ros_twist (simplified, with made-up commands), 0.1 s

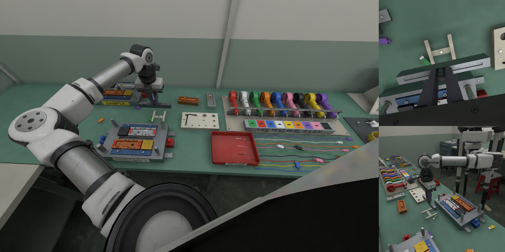R 779 -62 123, 0 0 -100, -43 -90 0, 13. Base. Head -22 52. Camera 240 -29 585, 57 -23 -79, -38 -93 0

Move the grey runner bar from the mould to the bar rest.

twist: {linear: {x: 0.010, y: -0.006, z: -0.140}, angular: {x: 0.00, y: 0.00, z: 0.00}}
gripper: {position: 0.000}
cmd_vel: {linear: {x: 0.000, y: 0.000}, angular: {z: 0.00}}
head: {pan: 0.00, tilt: 0.00}
